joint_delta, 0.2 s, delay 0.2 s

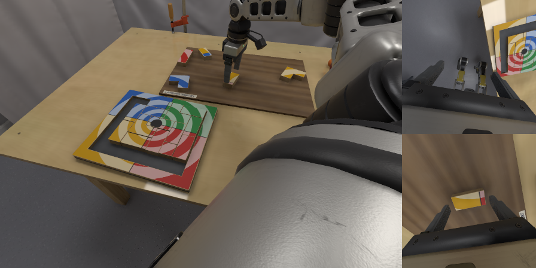R joints 103 73 -121 66 101 -75 -26, 427 -567 812, 1 0 -100, -28 96 0, 91. L joints 127 33 -99 100 -57 97 -113, 388 112 1068, 0 0 -100, 0 -100 0, 110. Torso joints 324. Base. Head -46 52. Camera 93 -54 1191, 43 -45 -78, -72 -70 0

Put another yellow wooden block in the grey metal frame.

R464493500492510534495500 B500500500 E501500
